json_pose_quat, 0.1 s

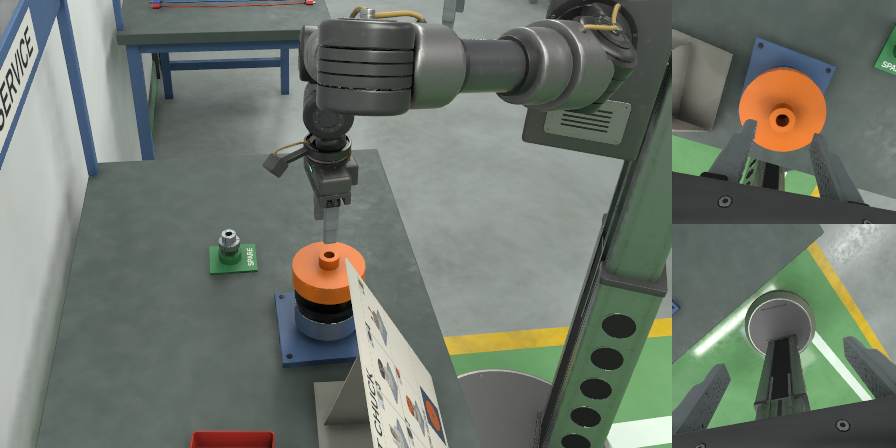R 300 -101 410, 0 0 -100, 0 -100 0, 110. L 399 353 231, 0 0 -100, 52 -85 -1, 52. Base. Camera 130 1256 957, 21 -76 -61, -96 -29 3
{"right": {"position": [0.300, -0.101, 0.410], "rotation": [0.000, -1.000, 0.000, 0.000], "gripper": 0.110}, "left": {"position": [0.399, 0.353, 0.231], "rotation": [0.002, -0.963, -0.271, 0.002], "gripper": 0.052}, "base": [0.000, 0.000, 0.000]}

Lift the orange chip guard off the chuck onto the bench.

{"left": {"position": [0.395, 0.353, 0.220], "rotation": [-0.002, -0.974, -0.225, 0.000]}}
